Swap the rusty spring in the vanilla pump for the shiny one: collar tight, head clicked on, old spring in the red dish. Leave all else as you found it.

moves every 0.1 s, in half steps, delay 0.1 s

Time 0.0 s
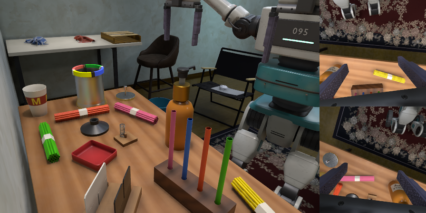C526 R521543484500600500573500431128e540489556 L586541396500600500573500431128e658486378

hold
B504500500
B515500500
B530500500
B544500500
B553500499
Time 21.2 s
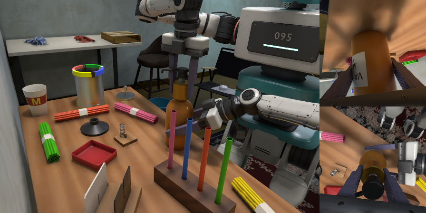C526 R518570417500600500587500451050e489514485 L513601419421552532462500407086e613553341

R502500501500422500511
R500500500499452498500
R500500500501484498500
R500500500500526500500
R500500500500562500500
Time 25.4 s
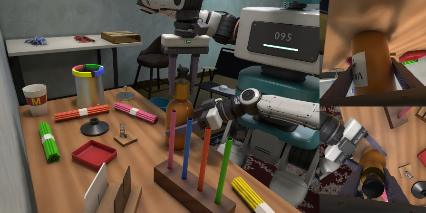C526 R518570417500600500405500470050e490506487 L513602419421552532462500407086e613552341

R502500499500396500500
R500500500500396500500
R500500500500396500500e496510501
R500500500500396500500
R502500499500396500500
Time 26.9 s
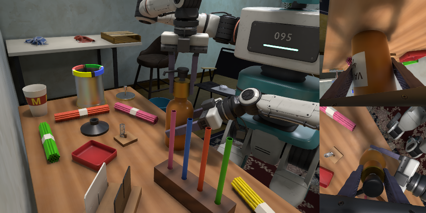C526 R518569417501600500599499485050e488515485 L513602419421553532462501407086e613552341

hold
R500470500
R498440499
R492428494500504500500
R482438486500508500500e509468487
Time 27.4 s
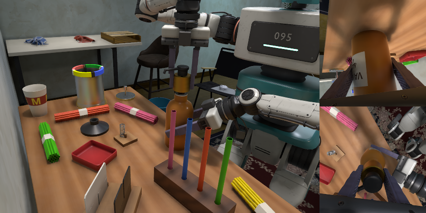C526 R518563417500600500599500486050e489512484 L513602419421553532462501407086e613552341

R461472471500514500500
R445512459500518500500
R445548457500518500500
R455570465499516502500
R466586474499514502500
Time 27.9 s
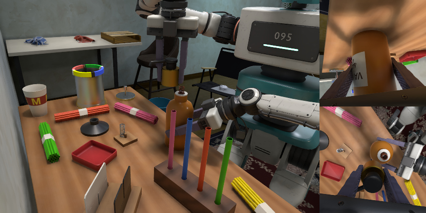C526 R507559409501600501596499473050e490511479 L513602419421553532462501407086e613552341

R472596481498510501500e493536498
R474600482498508501500
R476600482498508501500
R478600481500508500500
R479598483500508500500
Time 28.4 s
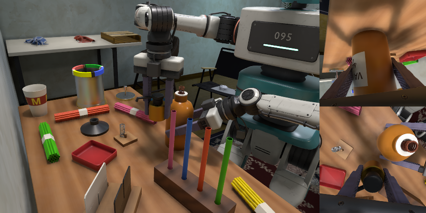C526 R499585403501600500593499464050e488521477 L513602419421553532462501407086e613552341

R479592483499508502500
R481582484499508502500
R487562491
R493544496498502501500
R498534499
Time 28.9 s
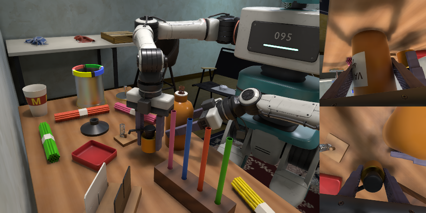C526 R494608399500600500591500458050e488532473 L513602419421553532462501407086e613552341

R500530500
R500518500
hold
hold
R500502500500500500522
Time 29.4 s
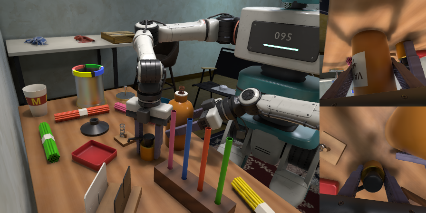C526 R494614399500600500590500457050e488535473 L513602419421553532462501407086e613552341

hold
hold
hold
hold
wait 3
R500472500e499482502
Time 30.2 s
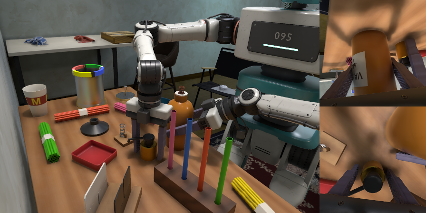C526 R494615399500600500590500457072e488535473 L513602419421553532462501407086e613552341

R500442500e498468501
R500420500
R500410500
R502404501
R505406503502502499464
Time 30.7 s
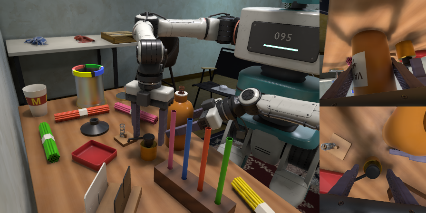C526 R494599399500600499590500457072e488527474 L513602419421553532462501407086e613552341

R510408508502504499500
R518412514500506500500
R527416524500510500500
R537422529501514498500e505460517
R547432535501518498500
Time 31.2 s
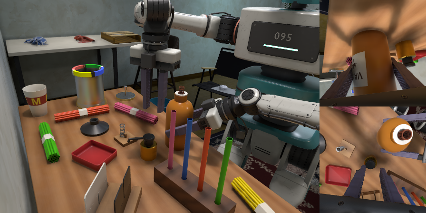C526 R498574402500600499588500453036e489517476 L513602419421553532462501407086e613552341

R554446539502520499500
R560462544502520499500
R563476547502522499500
R552488540499518498500
R539498529499514498500
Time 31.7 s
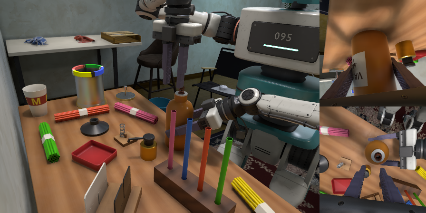C526 R513561413500600500578500437036e490510483 L513602419421553532462501407086e613552341

R521502515
R507500504502502499500
hold
hold
R500520500
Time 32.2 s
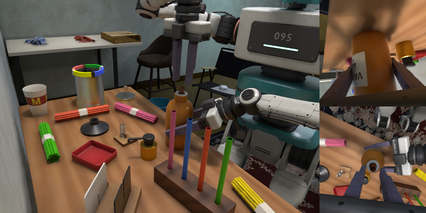C526 R518560417500600500574500432036e490510485 L513602419421553532462501407086e613552341

R502536499
R501538498e497510503
R500530500
R500518500
hold
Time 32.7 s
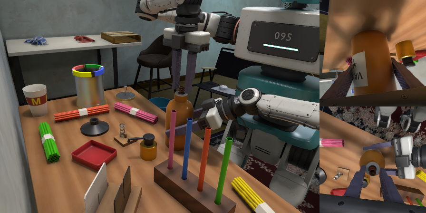C526 R518567417500600500574500432036e489512485 L513602419421553532462501407086e613552341

hold
R500500500499500498477
hold
R500500500500500500500
hold
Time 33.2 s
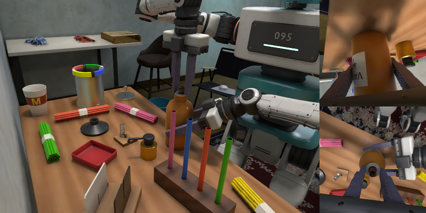C526 R518568417501600500574499432036e489513485 L513602419421553532462501407086e613552341

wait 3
R500500500500500500495
hold
hold
R500468500
R498436499
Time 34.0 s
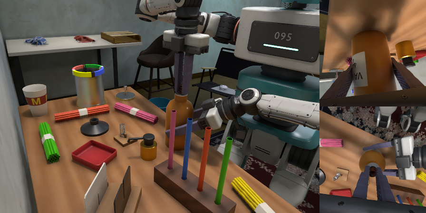C526 R518568417501600500574500432017e489513485 L513602419421553532462501407086e613552341

R489432497
R475450492500498500500
R454490484500496500500
R433530477500496500500e497514497
R422556474501494502500
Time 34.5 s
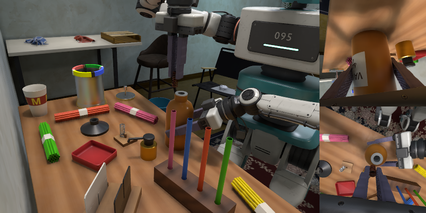C526 R511557414501600500575499434017e490509484 L513602419421553532462501407086e613552341

R418562473501494502500
R418566473501494502500
R417566471498494501500
R417566471499494502500
R417566471499494502500
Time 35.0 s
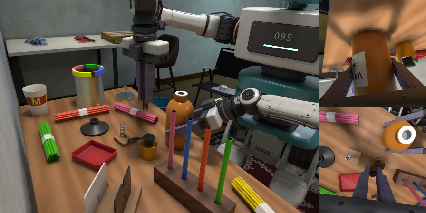C526 R489574407502600501578499438017e488517481 L513602419421553532462501407086e613552341

R417566471499494502500
R415566471499494502500
R417566471499494502500
R422564472499494502500
R435552476
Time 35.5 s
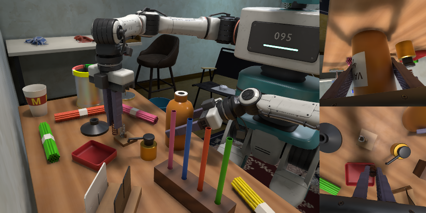C526 R466592399502600501582499442017e489525471 L513602419421553532462501407086e613552341

R454536484499498502500
R475518490499498502500
hold
R499500498
hold
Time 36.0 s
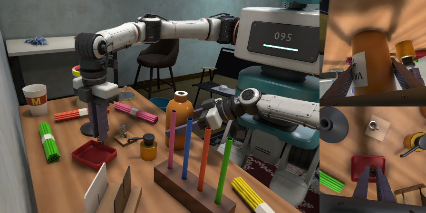C526 R458598396501600501583500444017e490529463 L513602419421553532462501407086e613552341

R499502498
R499514498498500501500
R499528498
R500532500
R499530498
R499526498
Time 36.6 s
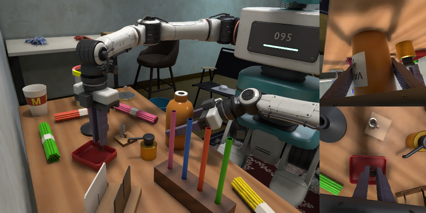C526 R458603396500600500583500444017e490531464 L513602419421553532462501407086e613552341

R500524500
hold
R500504500
hold
hold
hold
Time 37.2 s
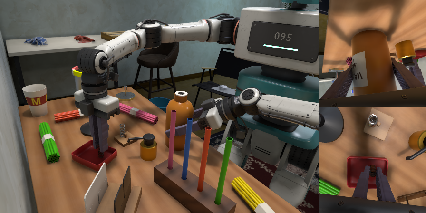C526 R458608396500600500583500444017e491533463 L513602419421553532462501407086e613552341

R500500500500500500519
hold
hold
hold
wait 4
R501476504500502500500
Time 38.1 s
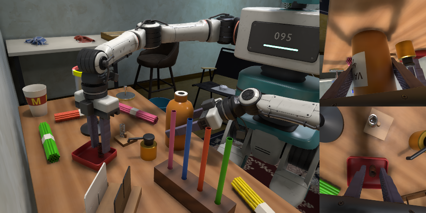C526 R458608396500600500583500444036e491534463 L513602419421553532462501407086e613552341

R505454509500506500500
R510460522498518501500e491472534 Le500500500
R518482535500530500500
R520492542500534500500
R520492542500534500500
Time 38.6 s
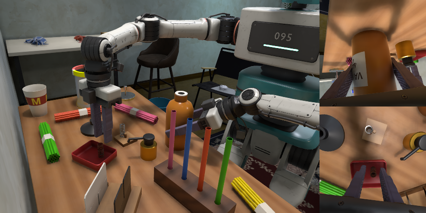C526 R460601400500600499575500434036e489529470 L513602419421553532462501407086e613552341

R520492542501536498500
R520492542501536498500
R520492542499534498500
R520492542500534500500
R522492542502536499500
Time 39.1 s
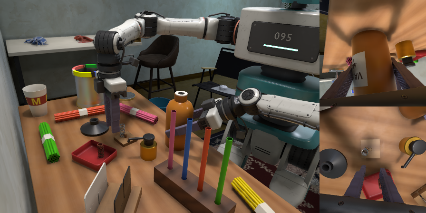C526 R465599412500600499549499413036e487528484 L513602419421553532462501407086e613552341

R521492540501534498500
R515494533499526498500
R511496524500518500500
R505498511502510499500
hold
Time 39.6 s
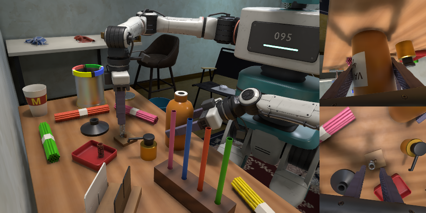C526 R470597421499600499524499403036e487527495 L513602419421553532462501407086e613552341

R500500500
hold
hold
hold
R502520501
R504540501
